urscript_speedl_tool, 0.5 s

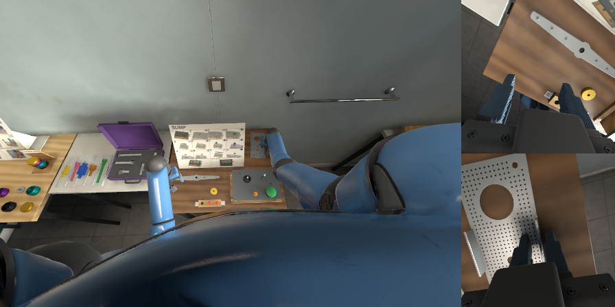R 236 931 551, 1 97 25, 100 0 -5, 22. L -293 791 249, 0 100 0, 91 0 40, 65. Base. Camera 952, 0 88 47, 100 0 0

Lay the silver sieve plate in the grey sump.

speedl(in_tool([0.000, 0.001, 0.001, 0.00, 0.00, 0.00]), a=5) # right
rq_move(254) # right
speedl(in_tool([0.000, 0.000, 0.000, 0.00, 0.00, 0.00]), a=5) # left
rq_move(79) # left
set_base([0.000, 0.000, 0.000])
